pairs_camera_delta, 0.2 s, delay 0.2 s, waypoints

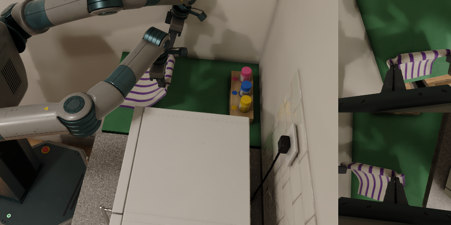R -28 -111 1369, 5 44 90, -13 89 -43, 3. L 1 -265 1477, -22 60 77, -14 76 -63, 3. Base. Camera 2091, 1 -58 -82

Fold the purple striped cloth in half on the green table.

R: position x=+1 y=+2 z=+1 rotation rx=-0.2 ry=-0.1 rz=+0.0 grip=+2 | L: position x=+1 y=-2 z=+1 rotation rx=+0.3 ry=+0.1 rz=-0.1 grip=+3 | base forward=+0 left=+0 turn_left=+0.0
